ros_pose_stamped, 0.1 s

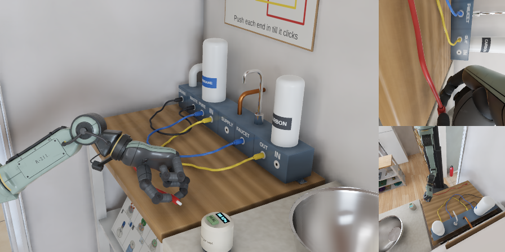R 594 -59 896, 40 -68 -61, 88 48 4, 0, tips 19 42 127, 29 69 131, 8 54 76, -14 51 68. Base. Camera 568 -889 1465, 6 91 -41, 100 -7 0
pose: {position: {x: 0.5943, y: -0.0593, z: 0.8964}, orientation: {x: 0.465, y: 0.767, z: -0.210, w: 0.390}}
gripper: {position: 0.0001}
thumb: {thumb_x: 0.0192, thumb_y: 0.0424, thumb_z: 0.1275}
index: {index_x: 0.0287, index_y: 0.0691, index_z: 0.1310}
middle: {middle_x: 0.0082, middle_y: 0.0541, middle_z: 0.0761}
ring: {ring_x: -0.0136, ring_y: 0.0509, ring_z: 0.0680}
base: {forward: 0.0000, left: 0.0000, turn_left: 0.000}

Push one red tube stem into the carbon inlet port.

pose: {position: {x: 0.6257, y: -0.0417, z: 0.9096}, orientation: {x: 0.374, y: 0.811, z: -0.184, w: 0.410}}
gripper: {position: 0.0000}
thumb: {thumb_x: 0.0232, thumb_y: 0.0554, thumb_z: 0.1205}
index: {index_x: 0.0277, index_y: 0.0551, index_z: 0.1220}
middle: {middle_x: 0.0083, middle_y: 0.0538, middle_z: 0.0763}
ring: {ring_x: -0.0136, ring_y: 0.0507, ring_z: 0.0681}
base: {forward: 0.0001, left: 0.0000, turn_left: 0.000}
